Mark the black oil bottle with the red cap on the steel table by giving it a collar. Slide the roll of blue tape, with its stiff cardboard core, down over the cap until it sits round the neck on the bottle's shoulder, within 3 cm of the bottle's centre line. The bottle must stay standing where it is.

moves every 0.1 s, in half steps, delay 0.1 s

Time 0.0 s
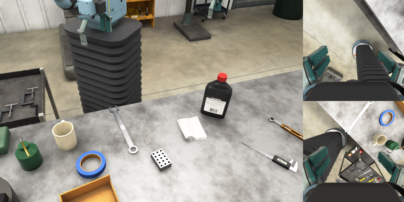C541 R454596450500600500455500411120e398543469 L588611555500600500455500411120e536564582

hold
R499506489498506499500
R495518471495512496500
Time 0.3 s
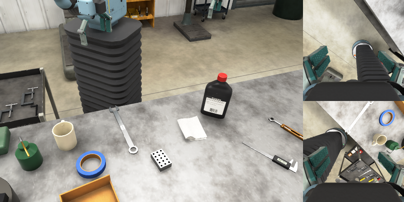C541 R454596448501600499452500412120e397544468 L588611555500600500455500411120e536564582

R493530451491520495500
R490540436485528496500
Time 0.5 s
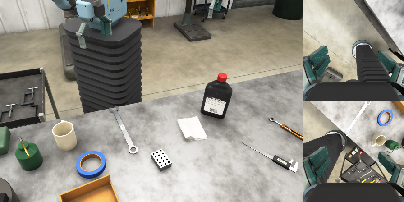C541 R454599444502600497447499415120e396549464 L588611555500600500455500411120e536564582

R491546426483532496500
R492550424483532496500
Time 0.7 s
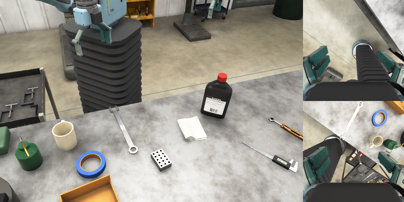C541 R452605434504599490435495424120e395557460 L588611554500600500454500411120e536564582

R496554425480534496500
R501556429480536496500
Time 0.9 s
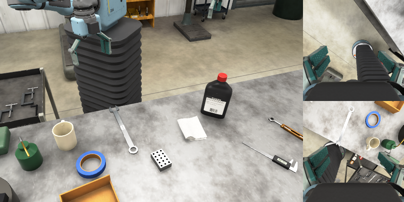C541 R452610428504599486428493431120e395566456 L588611554500600500455500411120e536564581

R504560431480536496500
R504562434481534495500
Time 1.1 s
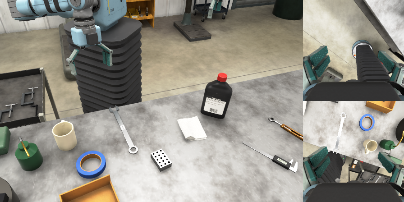C541 R453616420503598479420490441120e396574453 L588611554500600500455500411120e536564582

R505564437479534494500e516592480
R505568437481534492500e520586485
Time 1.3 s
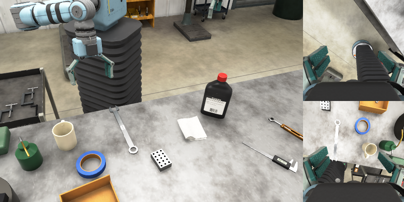C541 R453623413503596473412489453120e397583451 L588611555500600500455500411120e536564581

R505570440481534492500
R504572441481534492500
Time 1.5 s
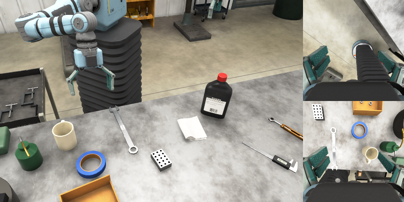C541 R453633405501594466406489468120e399591450 L588611554500600500455500411120e536565581

R505566445478532492500
R504568447478534492500
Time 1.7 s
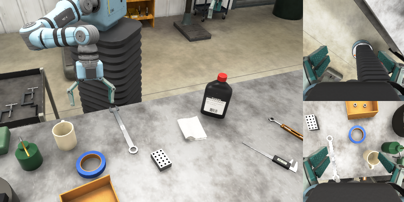C541 R453639401500592461403490477120e402600450 L588611554500600500455500411120e536565581

R502566450479534494500
R501564454479534494500
